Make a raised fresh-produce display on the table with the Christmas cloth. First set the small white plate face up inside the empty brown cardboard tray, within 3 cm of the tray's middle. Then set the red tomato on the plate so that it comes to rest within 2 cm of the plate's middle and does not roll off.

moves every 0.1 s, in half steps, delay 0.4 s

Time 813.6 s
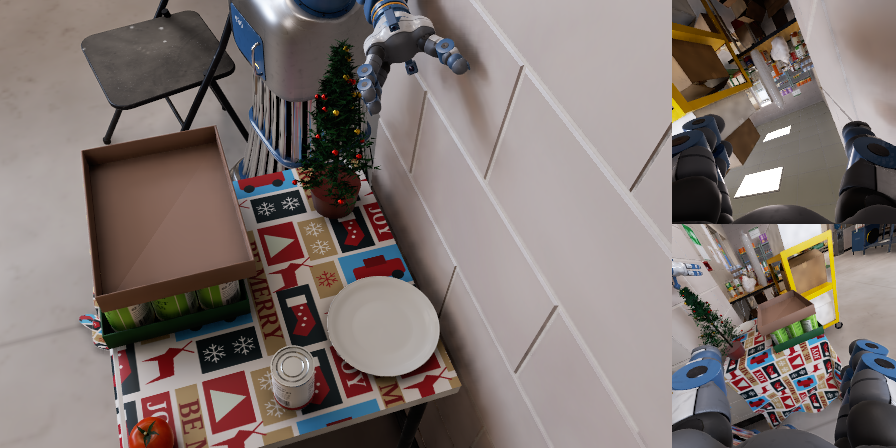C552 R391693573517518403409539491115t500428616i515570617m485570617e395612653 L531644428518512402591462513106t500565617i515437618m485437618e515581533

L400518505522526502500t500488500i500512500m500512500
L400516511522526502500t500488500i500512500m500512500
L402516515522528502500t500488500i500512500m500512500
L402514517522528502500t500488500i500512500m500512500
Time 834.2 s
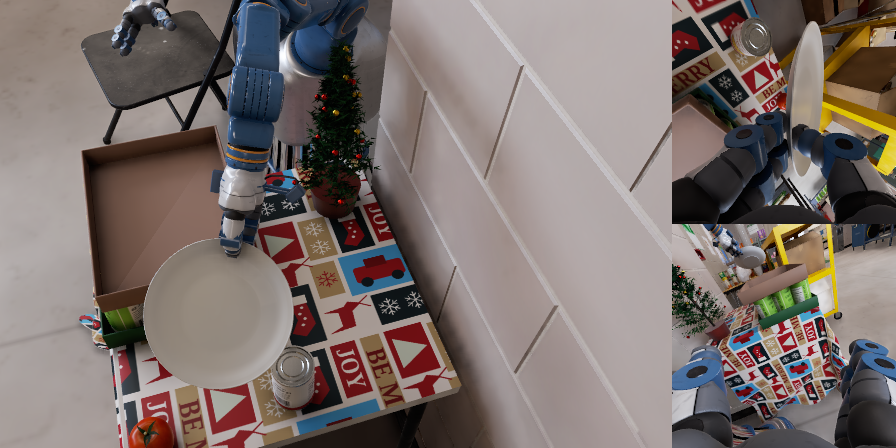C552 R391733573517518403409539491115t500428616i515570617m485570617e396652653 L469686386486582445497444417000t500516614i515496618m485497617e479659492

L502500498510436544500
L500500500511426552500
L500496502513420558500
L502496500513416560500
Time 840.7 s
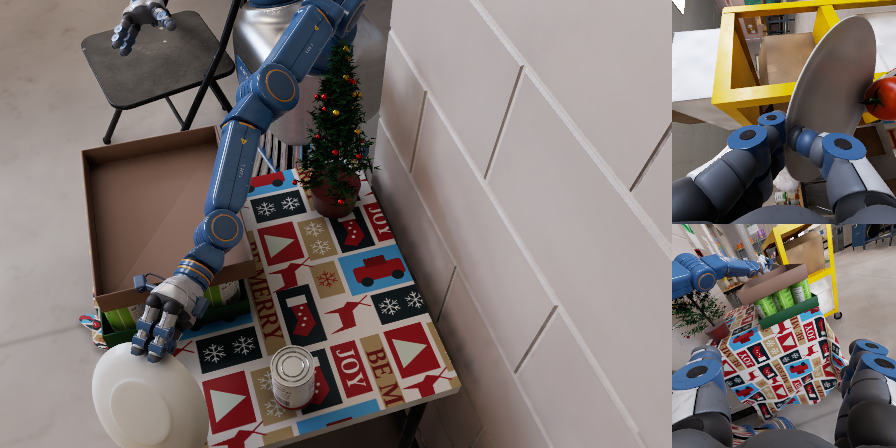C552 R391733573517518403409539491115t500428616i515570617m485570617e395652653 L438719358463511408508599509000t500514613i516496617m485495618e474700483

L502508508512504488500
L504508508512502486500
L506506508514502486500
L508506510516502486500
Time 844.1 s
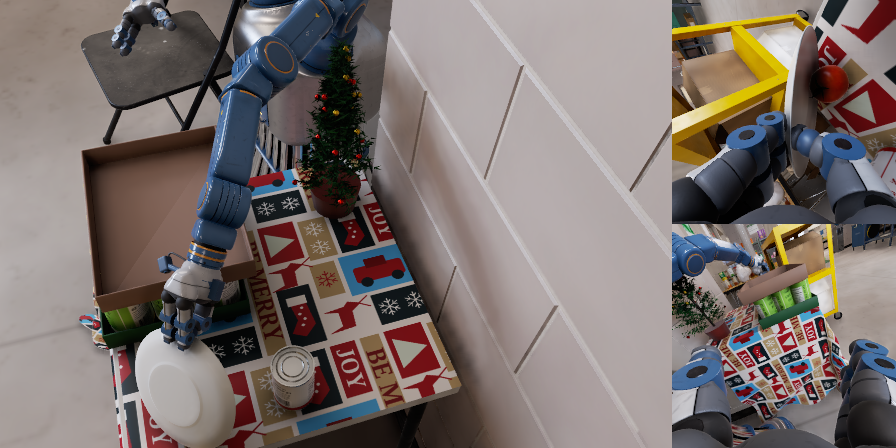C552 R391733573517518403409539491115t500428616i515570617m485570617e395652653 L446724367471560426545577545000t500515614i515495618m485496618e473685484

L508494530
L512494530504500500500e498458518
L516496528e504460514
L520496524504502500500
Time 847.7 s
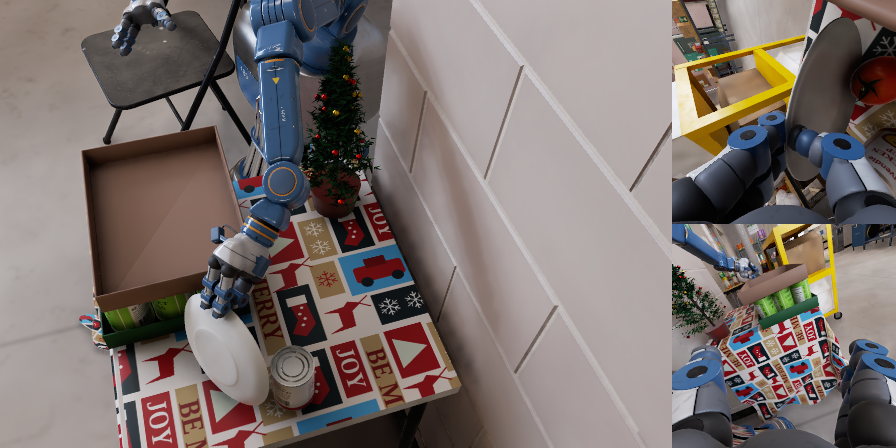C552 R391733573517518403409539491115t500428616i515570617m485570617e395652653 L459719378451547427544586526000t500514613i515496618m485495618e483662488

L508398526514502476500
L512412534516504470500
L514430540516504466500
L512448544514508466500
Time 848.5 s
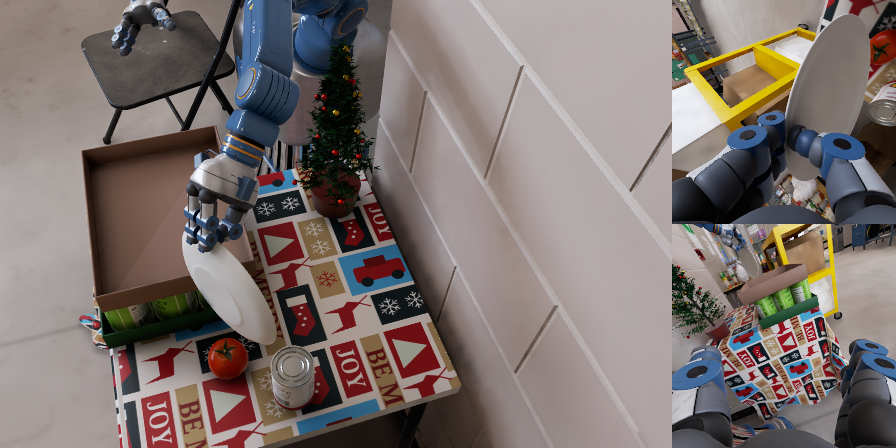C552 R391733573517518403409539491115t500428616i515570617m485570617e395652653 L460678384463563432562571532000t500514613i515496618m485495618e480649498

L484492544498526472500
L482494544496526472500
L482494544494526472500
L480496542494528472500
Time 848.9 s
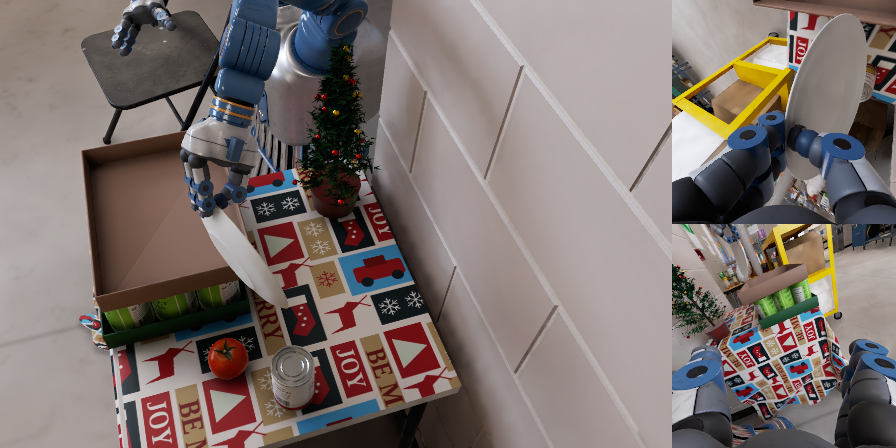C552 R391733573517518403409539491115t500428616i515570617m485570617e395652653 L460671394473574439581552527000t500514613i515496618m485495618e477645503

L480496542494528474500
L482498540494526474500
L482502540492528474500e482482540
L482504538492528474500e478486542
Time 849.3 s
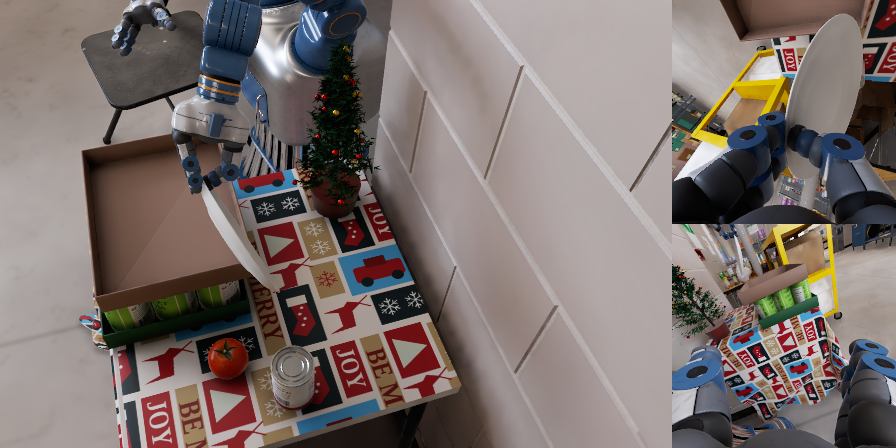C552 R391733573517518403409539491115t500428616i515570617m485570617e395652653 L456670403477578441594534508000t500514613i515496618m485495618e474639511

L480506538492528474500e474490542
L482506538492528474500e474494542
L482508538492526474500e480494540
L482510536492526474500e478496538
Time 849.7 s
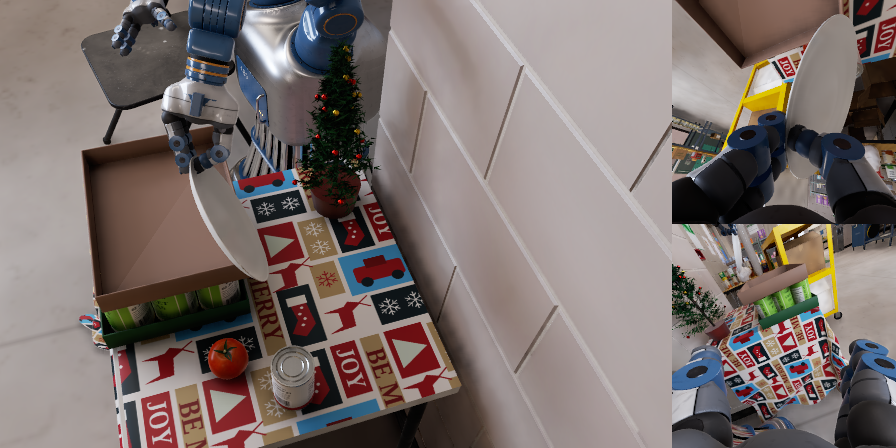C552 R391733573517518403409539491115t500428616i515570617m485570617e395652653 L452670412480579442598514486000t500514613i515496618m485495618e471634520

L482512536494528474500e476498538
L482510536494528474500
L482510536492528474500e482498536
L482512534492528476500e478502536
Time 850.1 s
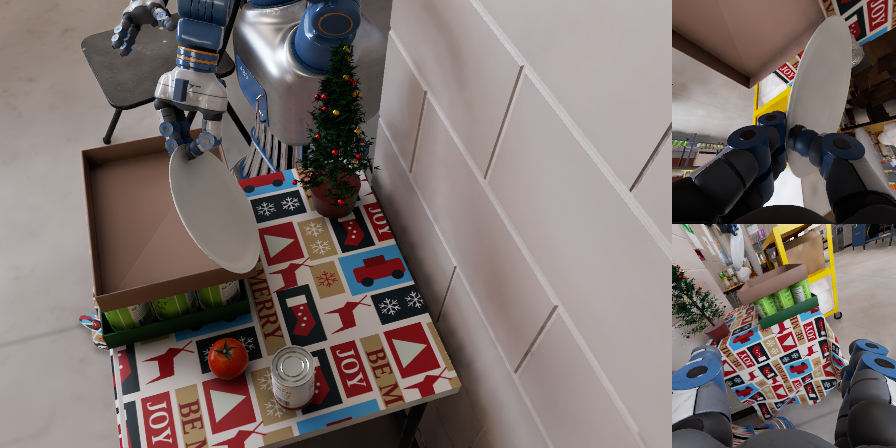C552 R391733573517518403409539491115t500428616i515570617m485570617e395652653 L448672420483579441594494465000t500514613i515496618m485495618e467632529

L482512532492526476500
L482514534492526474500
L482514534492528474500t500485489m501512493e480506536
L480514532492528474500e478508536
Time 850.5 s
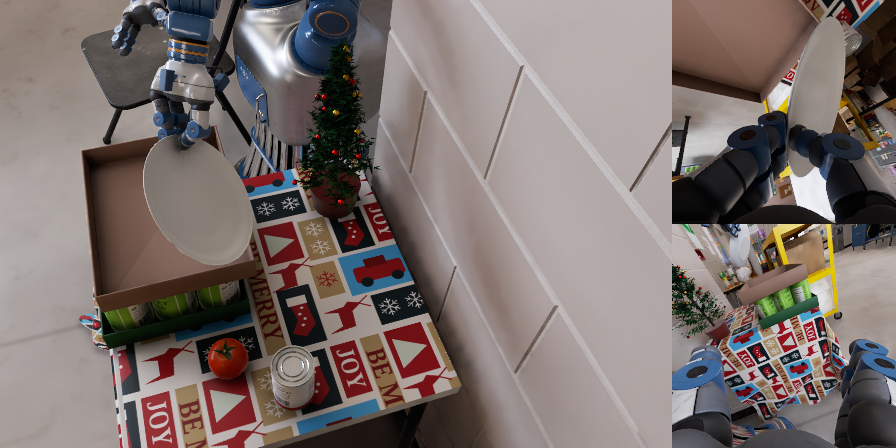C552 R391733573517518403409539491115t500428616i515570617m485570617e395652653 L444675428486579440581475447000t500514613i515496618m485495618e463631537

L480514532492526474500e484504534
L482516532492526474500e480508536
L484518532490526474500e480510536
L482520532490526474500e486508536
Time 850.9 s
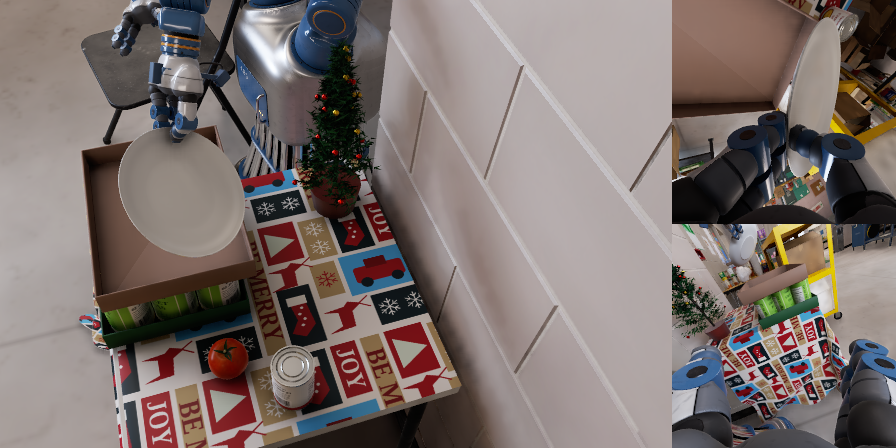C552 R391733573517518403409539491115t500428616i515570617m485570617e396652653 L440678435488578439562458434000t500514613i515496618m485495618e459632545

L482522532492526472500e482512534
L482524532492526472500e478516534
L482526532492524474500e482514534
L484524530494522476500e488510528
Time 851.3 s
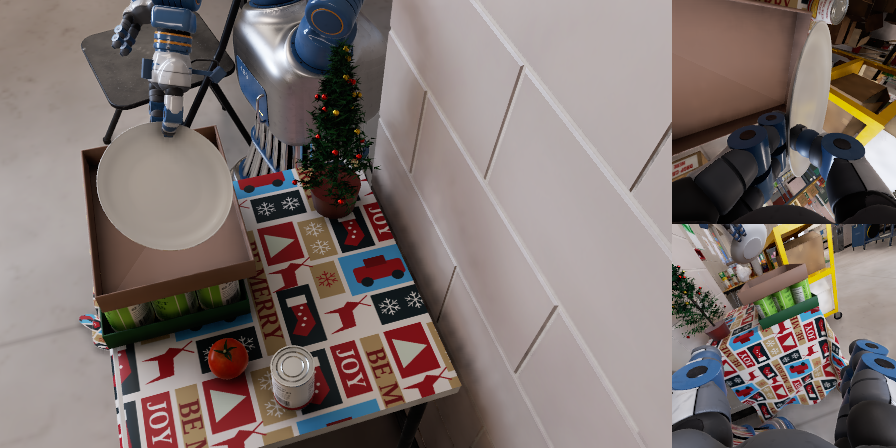C552 R391733573517518403409539491115t500428616i515570617m485570617e395652653 L436682442490576436538443427000t500514614i515496618m485495618e455633553

L488520524496518480500
L490514518496512486500
L494510510496508492500e490510512
L498504506498504496500e490510508
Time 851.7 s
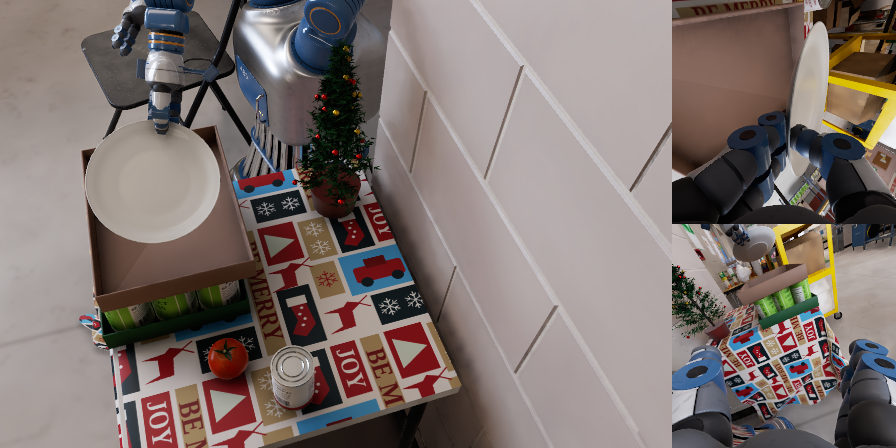C552 R391733573517518403409539491115t500428616i515570617m485570617e396652653 L431688449493574433511434426000t500514614i515496618m485495618e451636560

Le492508506
hold
L500498500498500500500
hold
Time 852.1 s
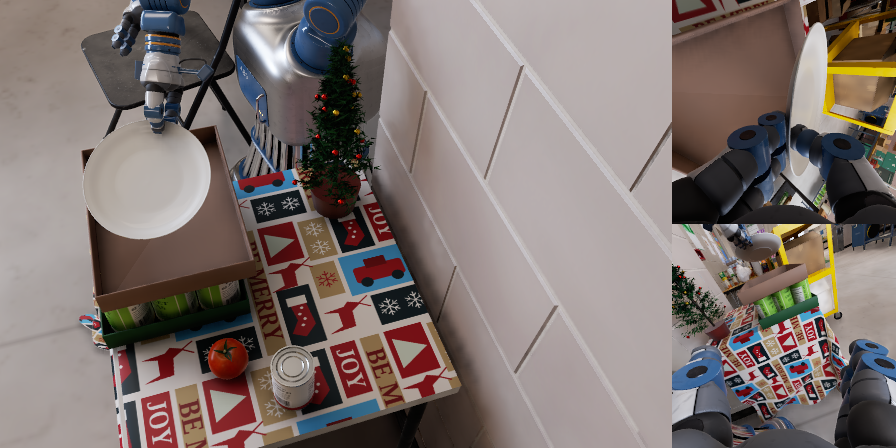C552 R391733573517518403409539491115t500428616i515570617m485570617e395652653 L429692453494573432495432427000t500514614i515496618m485495618e450638564

hold
hold
hold
hold
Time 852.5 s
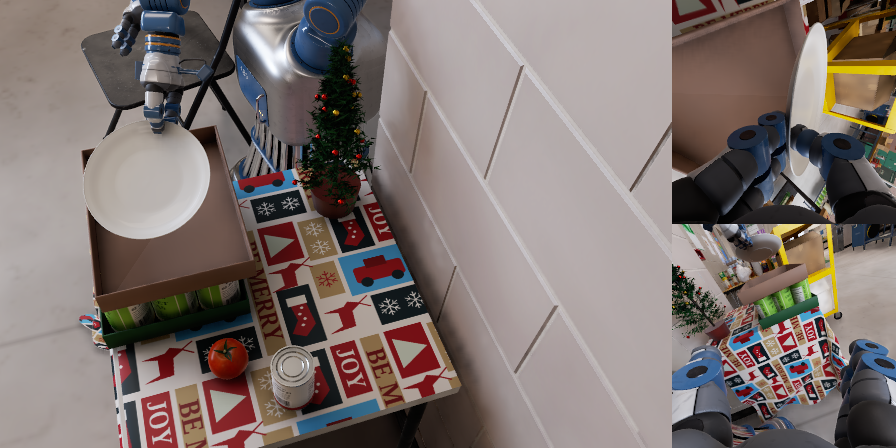C552 R391733573517518403409539491115t500428616i515570617m485570617e395652653 L429692453495573432494432427000t500514614i515496618m485495618e448639565

L500496500
hold
hold
Lt500484488m500513492
hold
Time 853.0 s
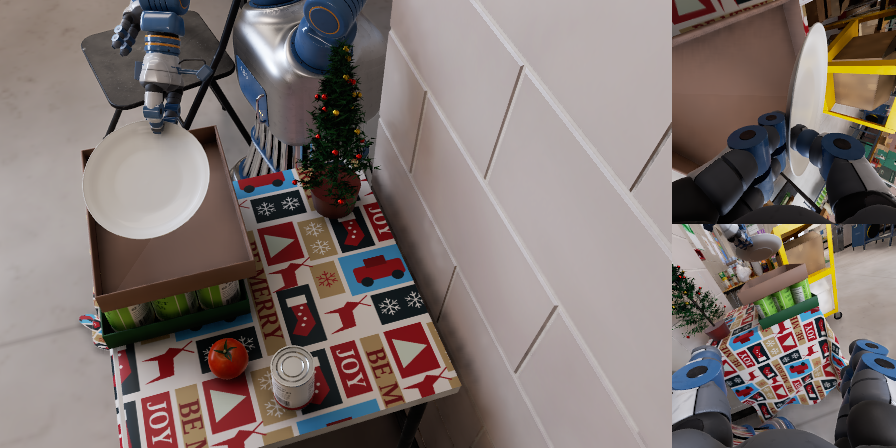C552 R391733573517518403409539491115t500428616i515570617m485570617e395652653 L429692453495573432494432427000t500514614i515496618m485495618e448639565

L502504500
L502514502
L500530502
L500548500
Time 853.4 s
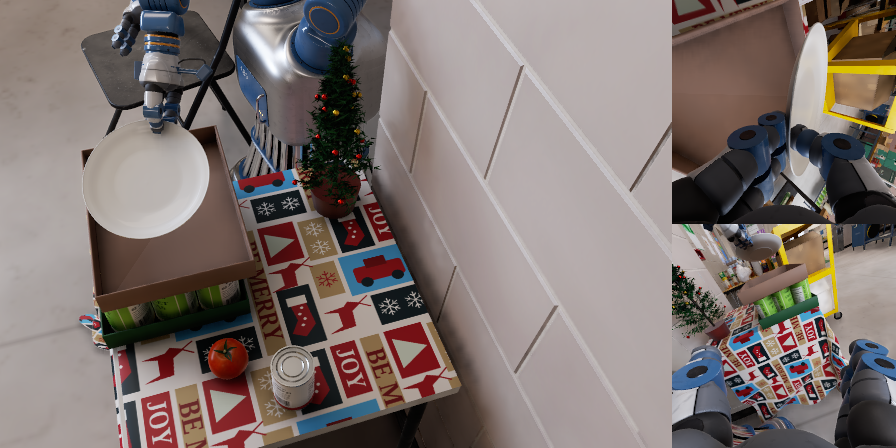C552 R391733573517518403409539491115t500428616i515570617m485570617e395652653 L429692453495573432494432427000t500514614i515496618m485495618e448639565

L500560500
L502566502
L502564506504502500500
L502556510510500500500
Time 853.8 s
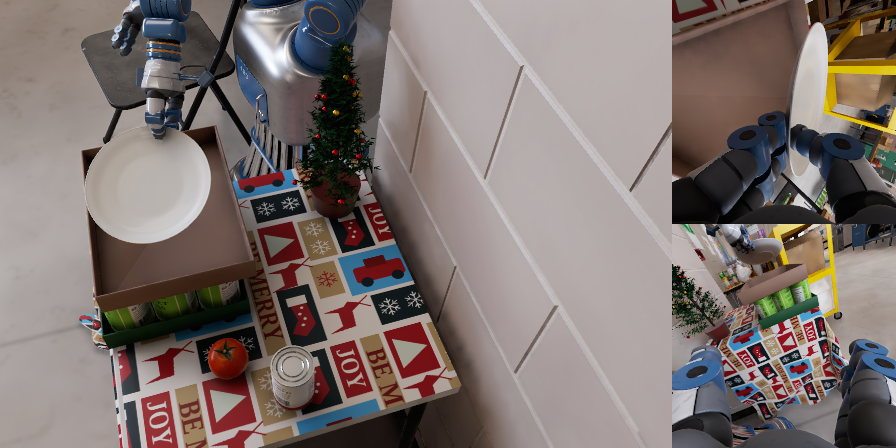C552 R391733573517518403409539491115t500428616i515570617m485570617e395652653 L429697453495573432494432427000t500514614i515496618m485495618e448639564

L502546514514500500500
L500538516516500498500
L500532516516500498500
L502530514516500500500
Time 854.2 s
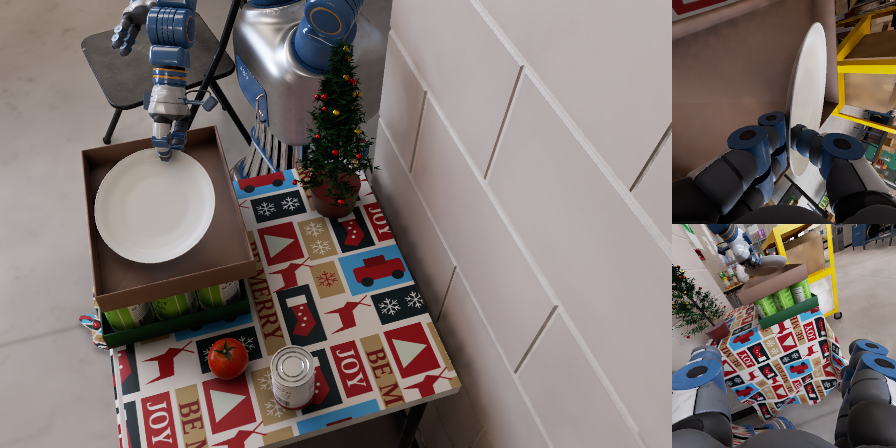C552 R391733573517518403409539491115t500428616i515570617m485570617e395652653 L429711454495575434494434425000t500514614i515496618m485495618e446641561

L502530512518500500500
L502528510518500500500
L500526508516500500500
L502522508514500498500
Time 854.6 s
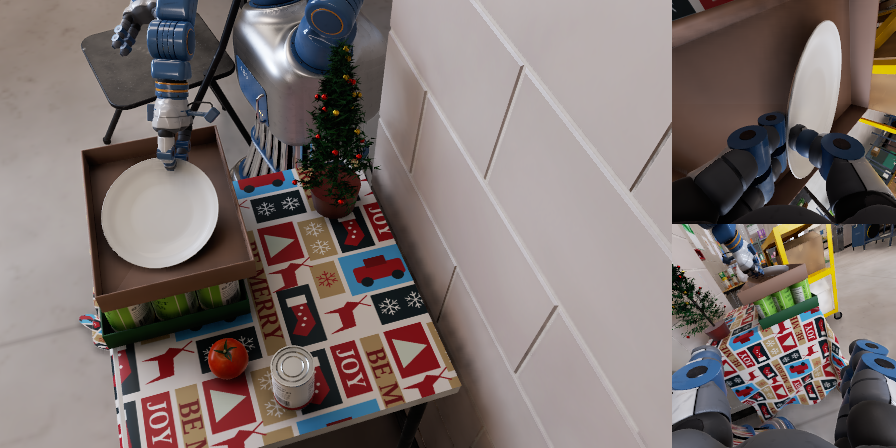C552 R391733573517518403409539491115t500428616i515570617m485570617e395652653 L429719457496582443493443418000t500514613i515496618m485495618e445642557

L502520506512500498500
L500522506510500500500
L500522506512500500500t500492495i499506497m501508496
L502522506512500498500t500499500i500501500m500501500
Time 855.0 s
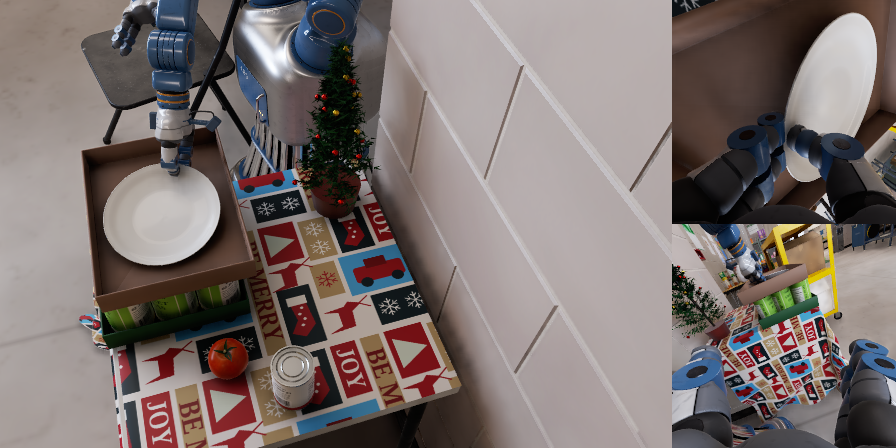C552 R391733573517518403409539491115t500428616i515570617m485570617e395652653 L430726459497589455493455411000t500513613i515495618m485495618e445643552

L502516504510502498500t500501500i500501500m500501500
L500508502t500501500i500501500m500501500
Lt500502500i500501500
Lt500503500i500499500m500499500
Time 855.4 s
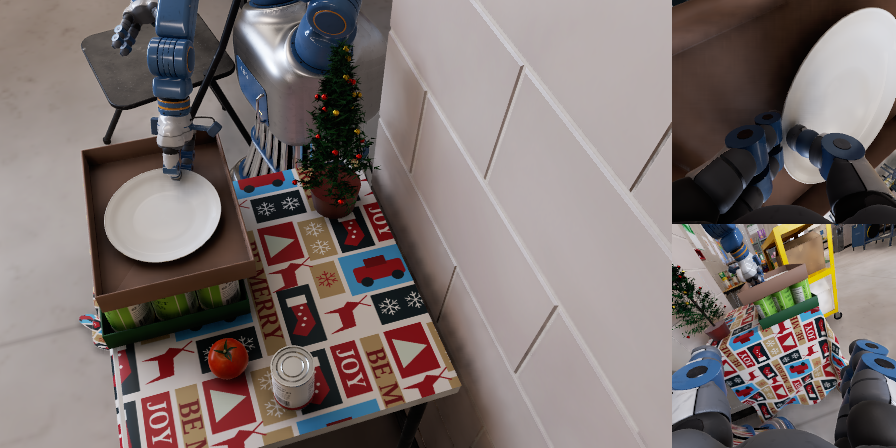C552 R391733573517518403409539491115t500428616i515570617m485570617e395652653 L430729460497591459493459409000t500514613i515492619m485492620e444644550

Lt500510501i499489496m500493500
Lt500513502i499484496m500483497
Lt500513502i499485497m500481495
L502500500t500505501i500490499m500479495
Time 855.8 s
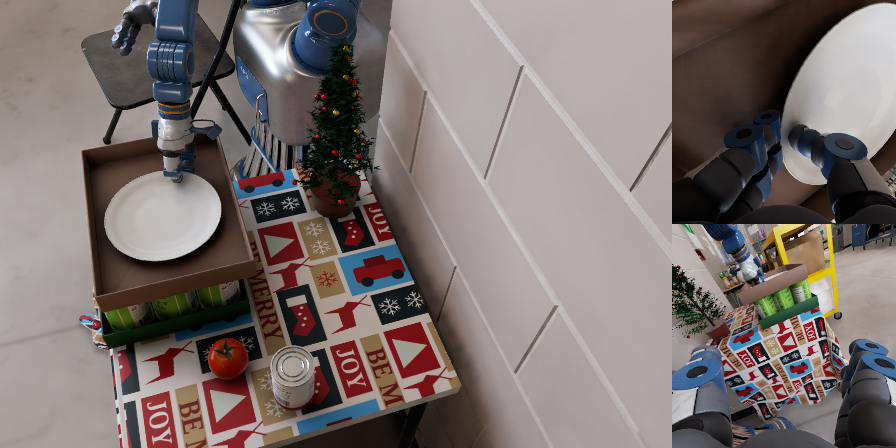C552 R391733573517518403409539491115t500428616i515570617m485570617e395652653 L430731460497592462492462408002t500516613i516492620m485492620e444644548

L502498504t500499501i500496501m500489498
L500496506t500495501i500498502
L500494508t500494501m500499501
L502490508i500500501m500501502
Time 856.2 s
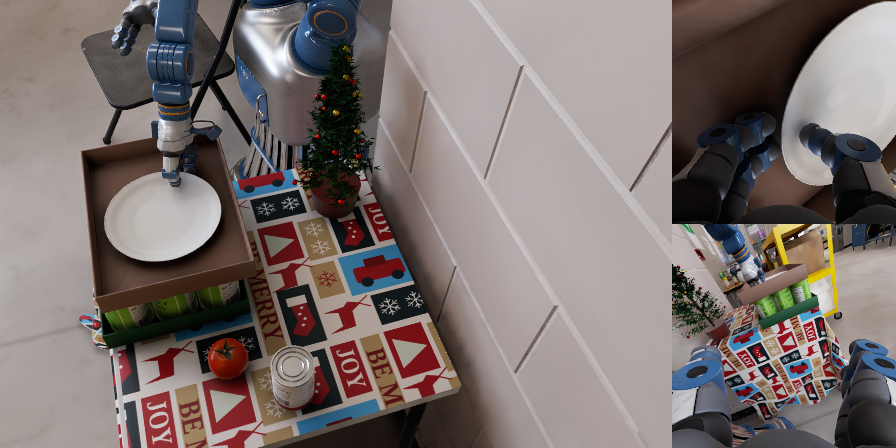C552 R391733573517518403409539491115t500428616i515570617m485570617e395652653 L430731460497593462492462408023t500528615i515482616m485483616e444644548

L502474506m500504502
L500456500t500504499i500496500m500499502
L500434498498496504500t500510499i500490500m500493501
L500418498494492508500t500516500i500484500m500487501
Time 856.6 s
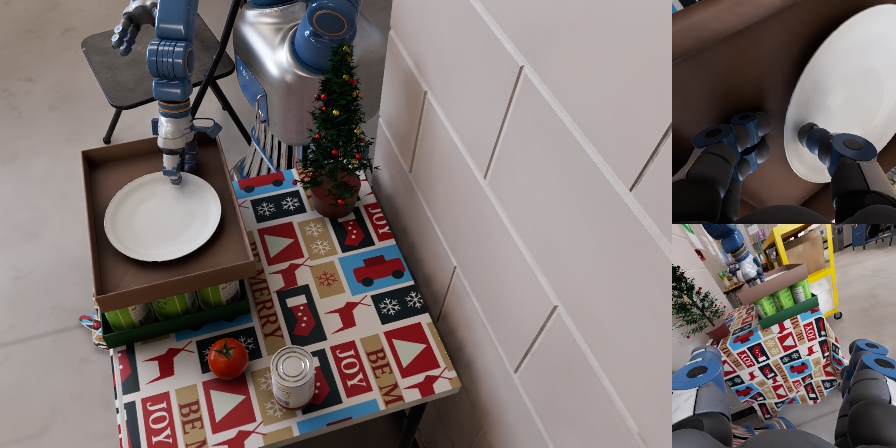C552 R391733573517518403409539491115t500428616i515570617m485570617e395652653 L430730461497593462492462408025t500524616i515479617m485475615e445644549

L500408498490490510500t500519500i500483500m500482500e526472532
L500406498488490510500t500520500i500481500m500480500
L500414496488490510500t500520500i500479500m500479500
L500428496490492510500t500516500i500482500m500484500
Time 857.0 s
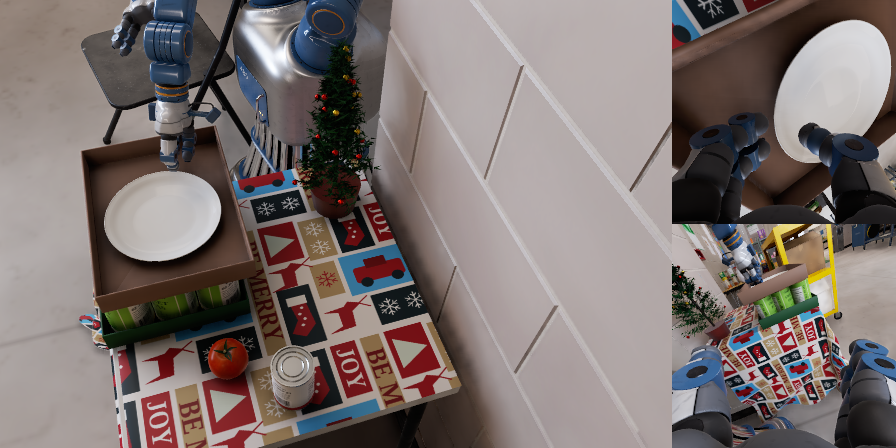C552 R391733573517518403409539491115t500428616i515570617m485570617e395652653 L430717462495592460496460408035t500530616i515473617m485472617e448640554

L500450498494494506500
L500470500496496504500
L500486500i500497499
L502494500
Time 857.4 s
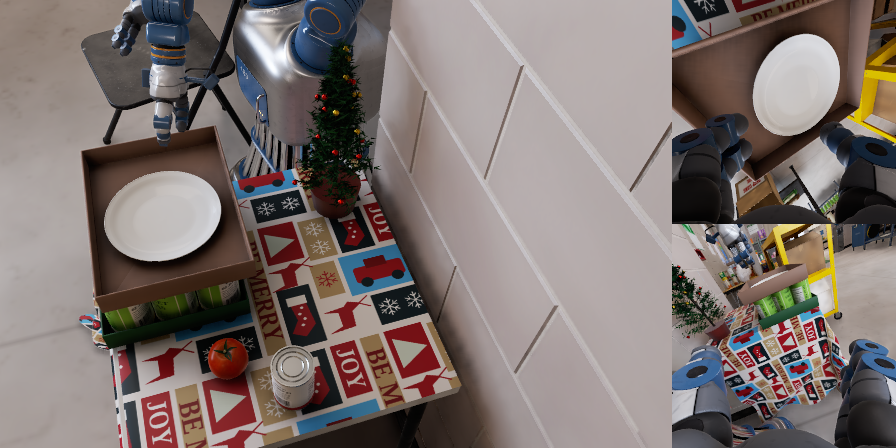C552 R391733573517518403409539491115t500428616i515570617m485570617e395652653 L430700461492588453505453412072t500549616i515455618m485453618e452636559

hold
L500500500
hold
hold
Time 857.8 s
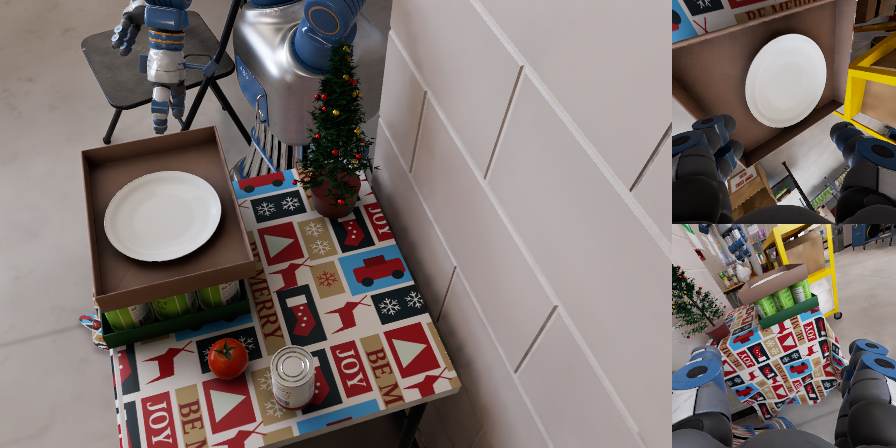C552 R391733573517518403409539491115t500428616i515570617m485570617e396652653 L430694461491587451508451413087t500556616i515446618m485446618e453635562

hold
L500498500
L498498496500498502500
L494498492498498506500
L490496490496496510500
L486494486496494512500e494504496
L482492480494494516500e492506492
L480490474494492518500e494506490
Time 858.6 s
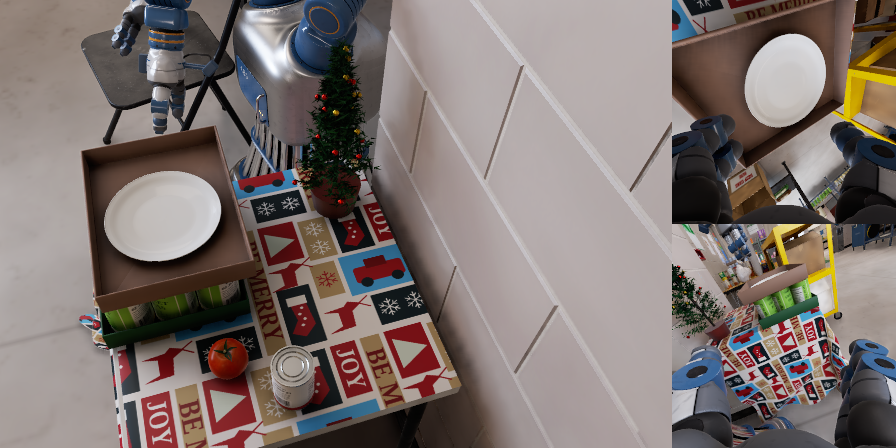C552 R391733573517518403409539491115t500428616i515570617m485570617e396652653 L430694461491587451509452413088t500556616i515445617m485446618e453635562

L480486472492490522500e494506488
L478484468492490524500e494506488
L478480462490488526500e494506484
L478478458488486530500e494506484
